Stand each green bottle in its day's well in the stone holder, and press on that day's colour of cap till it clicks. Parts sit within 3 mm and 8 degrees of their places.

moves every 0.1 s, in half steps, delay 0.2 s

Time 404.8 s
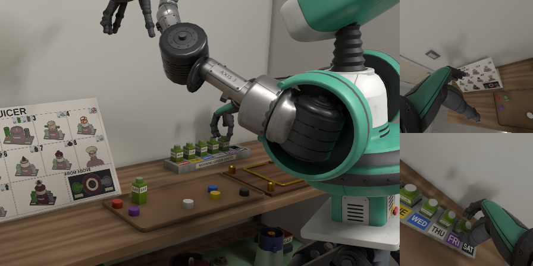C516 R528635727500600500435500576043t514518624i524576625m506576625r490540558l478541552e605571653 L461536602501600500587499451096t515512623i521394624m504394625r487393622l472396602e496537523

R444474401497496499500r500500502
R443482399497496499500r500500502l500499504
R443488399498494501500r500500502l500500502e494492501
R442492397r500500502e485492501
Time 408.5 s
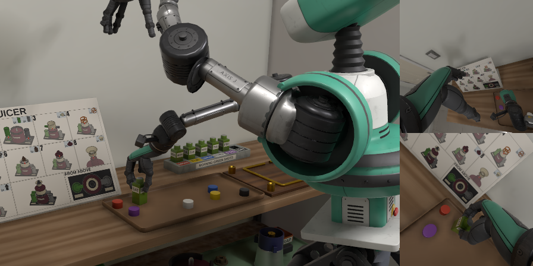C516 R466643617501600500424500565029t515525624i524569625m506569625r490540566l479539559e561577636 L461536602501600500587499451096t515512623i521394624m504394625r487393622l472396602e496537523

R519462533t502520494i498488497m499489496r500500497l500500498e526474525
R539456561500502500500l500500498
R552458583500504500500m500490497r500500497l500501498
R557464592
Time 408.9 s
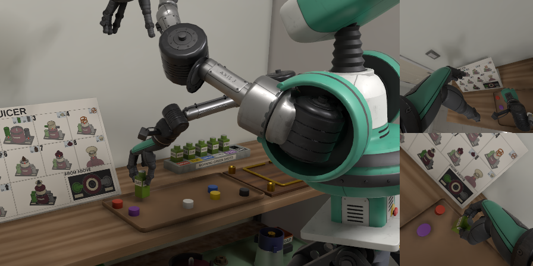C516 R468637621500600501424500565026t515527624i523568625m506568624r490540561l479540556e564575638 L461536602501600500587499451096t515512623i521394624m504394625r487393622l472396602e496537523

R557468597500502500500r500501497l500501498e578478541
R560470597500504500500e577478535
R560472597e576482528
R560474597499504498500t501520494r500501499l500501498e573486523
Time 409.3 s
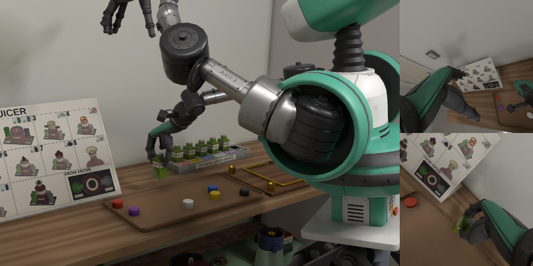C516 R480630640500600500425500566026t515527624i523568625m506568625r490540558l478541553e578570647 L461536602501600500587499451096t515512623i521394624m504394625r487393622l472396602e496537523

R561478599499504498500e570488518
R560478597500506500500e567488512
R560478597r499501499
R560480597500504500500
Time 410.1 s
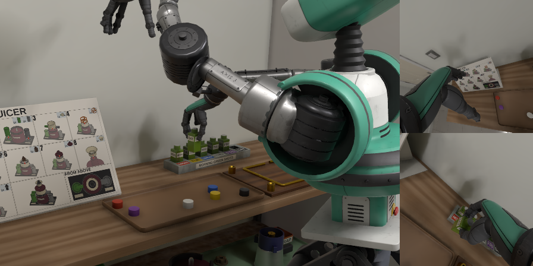C516 R505622681500600500429500571026t515527624i523568625m506568625r490542556l478542551e606566654 L461536602501600500587499451096t515512623i521394624m504394625r487393622l472396602e496537523

R561488599500504500500
R561490599502504499500
R562492601502506499500e517492498
R562494601e506492499
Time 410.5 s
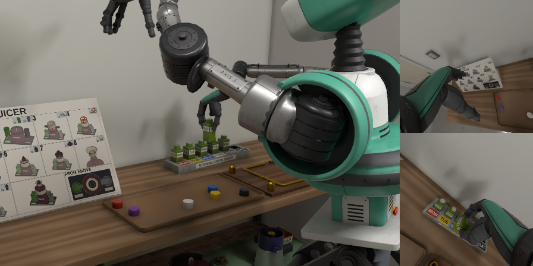C516 R518619701501600500432501573026t515527624i523568625m506568625r490542556l478542551e614565653 L461536602501600500587499451096t515512623i521394624m504394625r487393622l472396602e496537523

R562498601501504502500
R562502601503504501500
R562516598502504499500
R556526590502504499500
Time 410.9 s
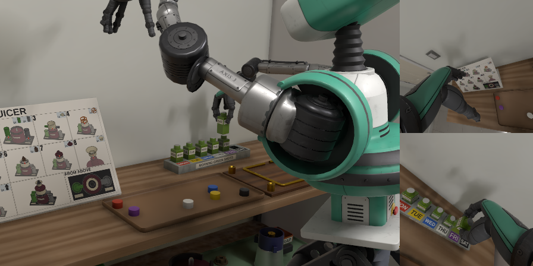C516 R531619722500600500434500575026t515527624i523568625m506568625r490542556l478542551e615564653 L461536602501600500587499451096t515512623i521394624m504394625r487393622l472396602e496537523

R541544566
R525558539502502499500
R508558516
R502546504
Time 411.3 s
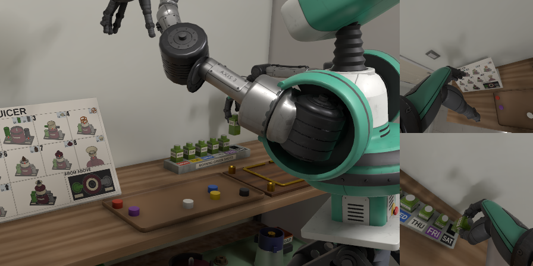C516 R541626738500600500435500576026t515527624i523568625m506568625r490542556l478542551e608567653 L461536602501600500587499451096t515512623i521394624m504394625r487393622l472396602e496537523

R499524498
hold
hold
hold
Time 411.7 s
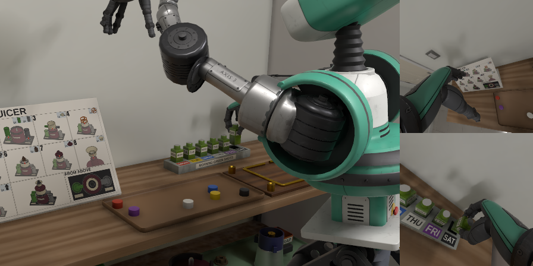C516 R541634739500600500435500576026t515527624i523568625m506568625r490542556l478542551e604572653 L461536602501600500587499451096t515512623i521394624m504394625r487393622l472396602e496537523

hold
R499506498
R496516497
R496522497
R499524498
R500524500
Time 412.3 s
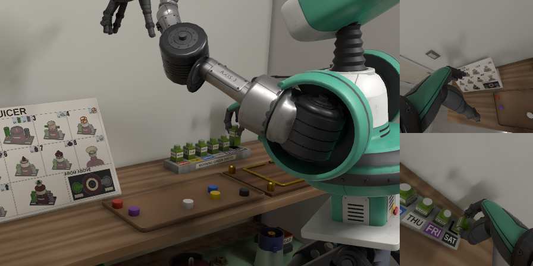C516 R541636739501600500435500576026t515527624i523568625m506568625r490542556l478542551e604572653 L461536602501600500587499451096t515512623i521394624m504394625r487393622l472396602e496537523

R502524499t501515496i500492498m500492498r500501500
R500520500t500505499i500497499m500497499
R500516500t500499500i500501500m500501500r500499500
Rt500499500m500501500r500499500
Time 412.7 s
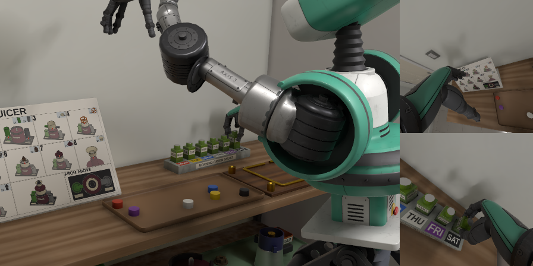C516 R541641739500600500435500576026t515527624i523568625m506568625r490542556l478542551e602575652 L461536602501600500587499451096t515512623i521394624m504394625r487393622l472396602e496537523

R502500499t500501500
R499486498t500501500i500501500m500501500
R497466495t500497500i500504500m500504500
R482444473t501494500i500506500m500506500r500499502l500500502e539462509
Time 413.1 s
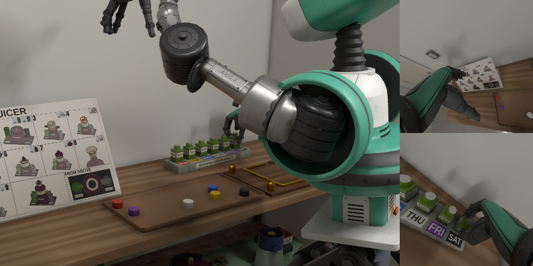C516 R541643739500600500435500576030t514524624i523569625m506570625r490541556l478542551e601575652 L461536602501600500587499451096t515512623i521394624m504394625r487393622l472396602e496537523

R464434444m500504500r500499506l500499503
R449446419498502501500i500502500l500499503
R439460408l501498505
R433478402498502501500r500500502
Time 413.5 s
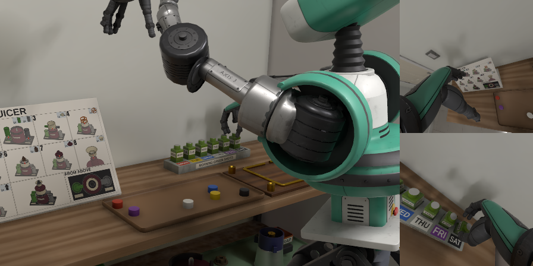C516 R537633734501600501435500576040t515520624i523575625m506575625r490540559l478541553e608569653 L461536602501600500587499451096t515512623i521394624m504394625r487393622l472396602e496537523

R432486400498504501500r500500502l500500503
R431492398r500500502l500500502
R431494398498504501500r500500502e479494502
R431498398497504499500r500500502e467494501
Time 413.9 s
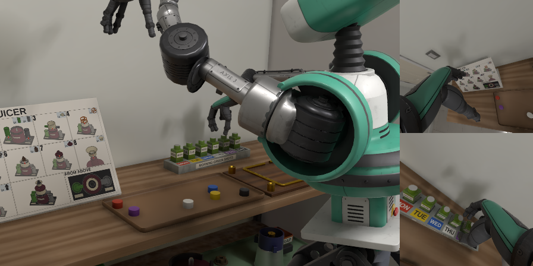C516 R524627715500600501437500578042t515519624i523575625m506575625r490540563l478540558e613567653 L461536602501600500587499451096t515512623i521394624m504394625r487393622l472396602e497537523

R432500400e460498501
R432506400497504499500l501499501e454504499
R434508399500504500500e449506497
R432508400500504500500e441506495
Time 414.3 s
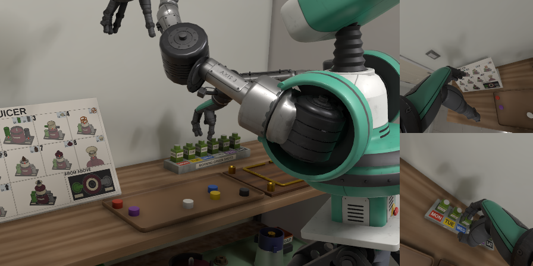C516 R510626694500600500440500580042t515519624i523575625m506575625r490540566l478540559e607566654 L461536602501600500587499451096t515512623i521394624m504394625r487393622l472396602e496537523

R432508400500504500500e435506491
R433512402500504500500e430508487
R433512402500504500500e425508482
R433514402500504500500e423510477
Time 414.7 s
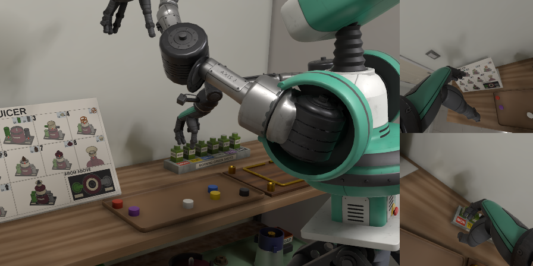C516 R496628674500600500442500582042t515519624i523575625m506575625r490540566l479539560e595567653 L461536602501600500587499451096t515512623i521394624m504394625r487393622l472396602e496537523

R435514401500504500500e419512470
R433516402500504500500e420512463
R433516402e416512456
R435522401500504500500e417516449
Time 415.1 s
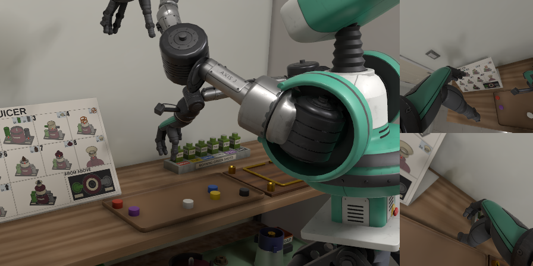C516 R482631653501600501445500583042t515519624i523575625m506575625r490540566l479539560e579569648 L461536602501600500587499451096t515512623i521394624m504394625r487393622l472396602e496537523

R434522404e419518440
R434522404500504500500e422518432
R434524404e425518424
R437530404501502502500e430522417
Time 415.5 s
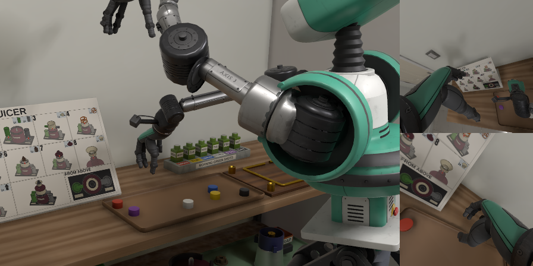C516 R468636633501600500447500585042t515519624i523575625m506575625r490540566l479539560e562572637 L461536602501600500587499451096t515512623i521394624m504394625r487393622l472396602e496537523

R440530414501502502500e439522412
R455530435e455518426
R473526460
R489514483
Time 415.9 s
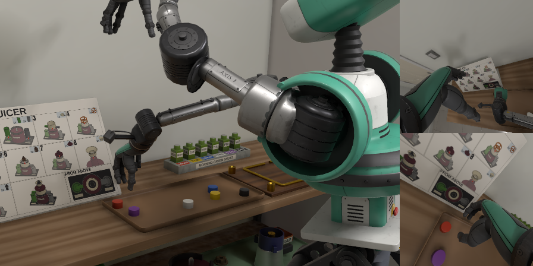C516 R455642614501600500449500586042t515519624i523575625m506575625r490540566l479539560e547576620 L461536602501600500587499451096t515512623i521394624m504394625r487393622l472396602e496537523

hold
R501500502
hold
hold
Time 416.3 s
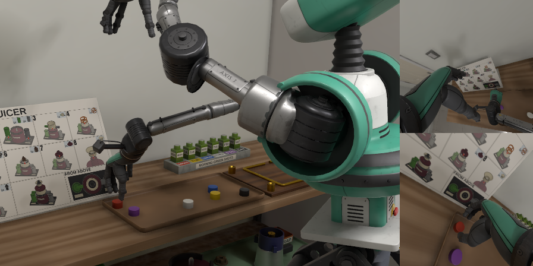C516 R451645608501600500449500586042t515519624i523575625m506575625r490540566l479539560e544578613 L461536602501600500587499451096t515512623i521394624m504394625r487393622l472396602e496537523

hold
R503514501t500501500m500499500
R504528500t500507500i500497500m500497500r500500499l500501499
R504536498t500504500i500496500m500495500r501500500l500501500
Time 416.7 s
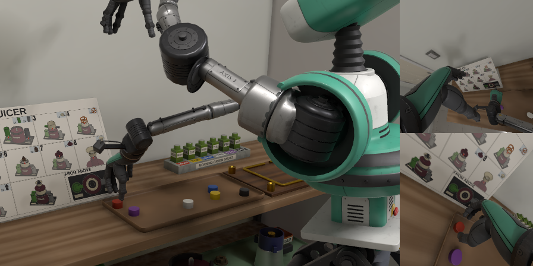C516 R451645609501600500449500586042t515519624i523575625m506575625r490540566l479539560e544578614 L461536602501600500587499451096t515512623i521394624m504394625r487393622l472396602e496537523

R502532499t500508500i500491500m500491500r500500501
R500520500t500510500i500489500m500488500r500500501
Rt500502500i500497500m500498500l500499500
R500500500t501507498i500498499m500498498r500500498l500500499
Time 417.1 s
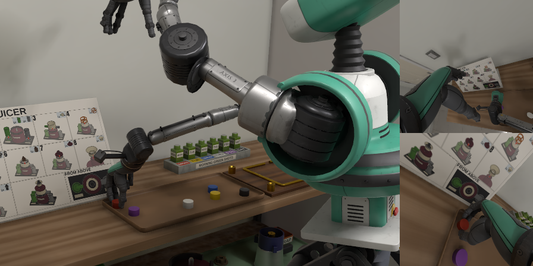C516 R452653609501600500449500586028t515526624i523568625m506568625r490540566l479540560e544582612 L461536602501600500587499451096t515512623i521394624m504394625r487393622l472396602e496537523

R500500500t501515496i499495498m500496497r500500497l500500497
R502488504t501515496i499494498m500494498r500500497l501500497
R506476511t501512497i499493498r500500497l501501497
R516468535r500500497
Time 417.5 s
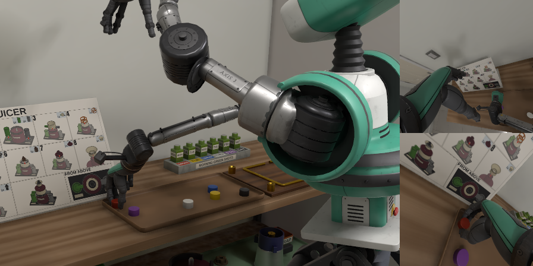C516 R452653609501600500449500586023t515529624i524567625m506566624r490540564l479539558e544582612 L461536602501600500587499451096t515512623i521394624m504394625r487393622l472396602e496537523

R528468562500498500500r500500497l500500498
R538468586500496500500t501512497m499494498r500500497l500500498e547474577
R544468597500494500500t501511497l500500498e554472578
R544470601499494498500r500501497l500501498e560476572
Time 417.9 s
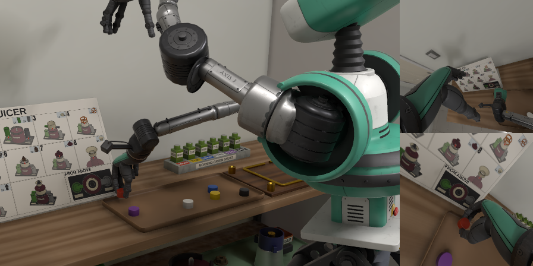C516 R456646617500600500448500586022t515529624i524567625m507565625r490540561l479540555e547580619 L461536602501600500587499451096t515512623i521394624m504394625r487393622l472396602e496537523

R545472600499494498500l500501498e561482565
R544472601500494500500e562482558
R545472603500494500500r499501498l500501498e563482551
R545474603499492498500e563484544
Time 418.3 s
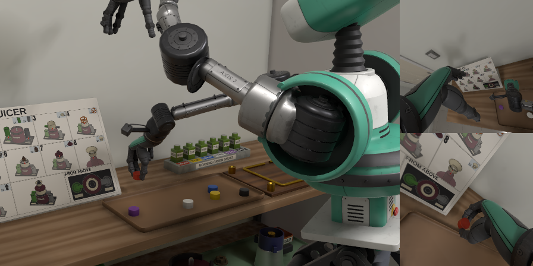C516 R465640638501600500445500583022t515529624i523567625m506565625r490541558l478541552e559575634 L461536602501600500587499451096t515512623i521394624m504394625r487393622l472396602e496537523

R546476602499492498500e561486538
R544476601500494500500t501513496r500502499e555486532
R542478602500494500500t500512497e552488527
R543478604500494500500e548490522
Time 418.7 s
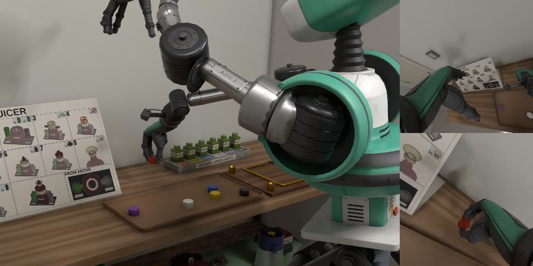C516 R474635660501600500440500580022t515529624i523567625m506565625r490542556l478542551e572571644 L461536602501600500587499451096t515512623i521394624m504394625r487393622l472396602e496537523

R545480603500494500500e543492518
R544482601501496502500e537494515
R543488595501496502500t501514496i499492498e528496510
R532496574t501516495i499491498m500493498
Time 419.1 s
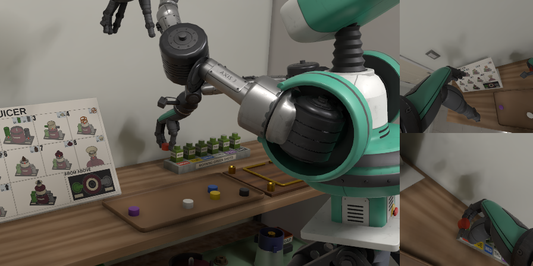C516 R483631681501600500437501577022t515529624i523567625m506565625r490543555l478542551e581569649 L461536602501600500587499451096t515512623i521394624m504394625r487393622l472396602e496537523

R520502546t501518495i499490498
R508504520
R504500507t501511497i499493498m500495498
hold
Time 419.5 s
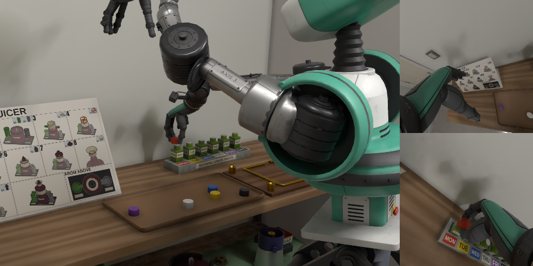C516 R489631694500600500435500576022t515529624i524567625m506565625r490543555l478542551e585569650 L461536602501600500587499451096t515512623i521394624m504394625r487393622l472396602e496537523

hold
hold
R505500502
R508500503t501513496
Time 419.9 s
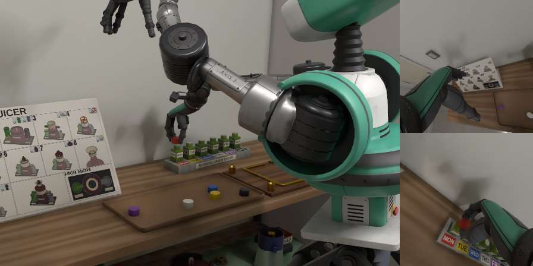C516 R489631694500600500435500576022t515528624i524566625m506565625r490543555l478542551e586569650 L461536602501600500587499451096t515512623i521394624m504394625r487393622l472396602e496537523

R508504503
R504508500500498500500
R502514499t502514496i499492498m500494498
R499518498t502517495i499490497m500492497
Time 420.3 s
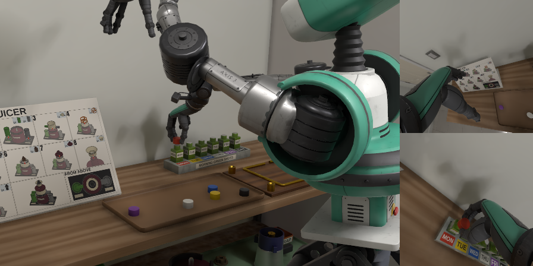C516 R490631695500600500436500576022t515529624i524566625m506565625r490543555l478542551e587569650 L461536602501600500587499451096t515512623i521394624m504394625r487393622l472396602e496537523

R499520498t503523492i498488496m500490496
R500518500t503524492i498487496m500489496
R500518500t503525491i498487496
R500518500
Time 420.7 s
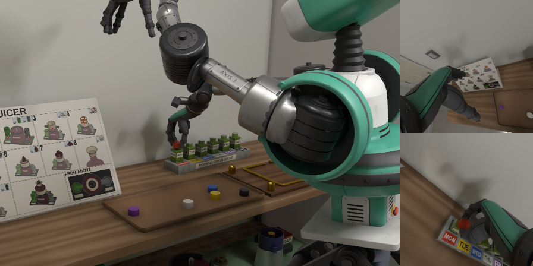C516 R490635695500600500435500576021t515529624i523566625m506564625r490543555l478542551e586571650 L461536602501600500587499451096t515512623i521394624m504394625r487393622l472396602e496537523

R500518500t502527490i498486496m500489495
R500522500t503530488i498484495m499487494
Rt504533486i498482494m499485494
Rt504535485i498481494
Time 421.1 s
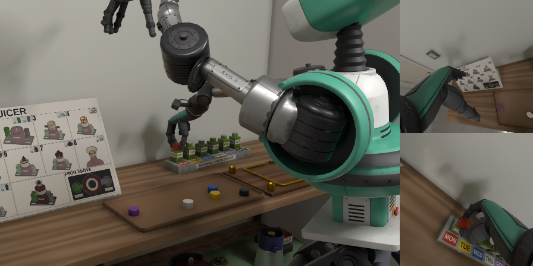C516 R490636695499600501435499576021t515529624i523566625m506564624r490543555l478542551e586572650 L461535602501600500587500451096t515512623i521394624m504394625r487393622l472396602e496537523

hold
hold
R503526501
R503530501
R503534501i498483494m500485493
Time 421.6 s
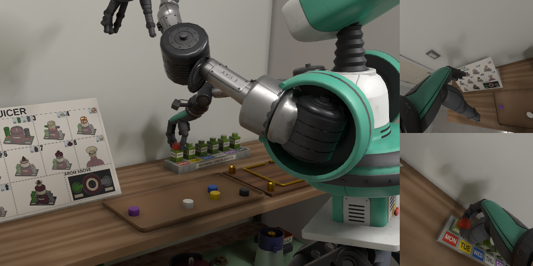C516 R490636695499600501435499576020t515529624i523566625m506563624r490543555l478542551e586572650 L461536602501600500587500451096t515512623i521394624m504394625r487393622l472396602e496537523

R500534500
R502534499
R502534499
hold
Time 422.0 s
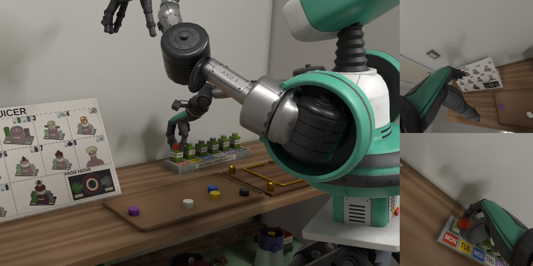C516 R490637695498600501435498576020t515529624i524565625m506563623r490543555l478542551e585572650 L462535601500600500587500451096t515512623i521394624m504394625r487393622l472396602e496537523

hold
R502514499t502519494i499491497m500492497
R504500498t500499500i500499500m500499500
R502496499i500501500m500500499
R502498499499500498500t500498500m500501500
Rt500499500i500502500m500502500
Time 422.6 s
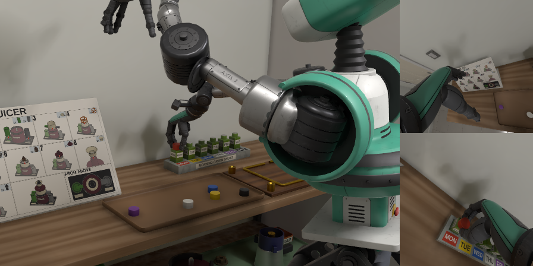C516 R490636695500600500435499576022t515529624i524566625m506564624r490543555l478542551e586572650 L461536602501600500587499451096t515512623i521394624m504394625r487393622l472396602e496537523

R503496496t500498500i500502500m500502500
R501484497t500492500i500509500m500509500r500498504l500499503
R502468495500498500500m500508501r500499503
R515462472500494500500i500505500m500506501r500498507l501498506
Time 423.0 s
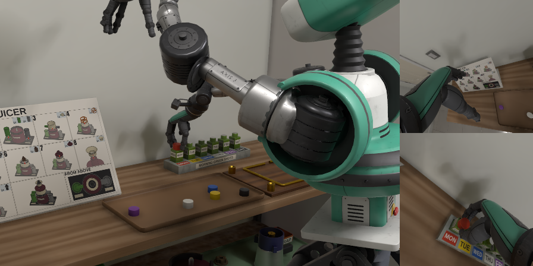C516 R491636695500600500435500576027t515526624i524569625m506567624r490543555l478542551e586572650 L461536602501600500587499451096t515512623i521394624m504394625r487393622l472396602e496537523

R529468442500490500500i500500501r500499504l500499503e553478515
R542486415500486500500i500499500e566482515
R549504400497482499500i500499500r500500502l500500502
R553518394497480499500
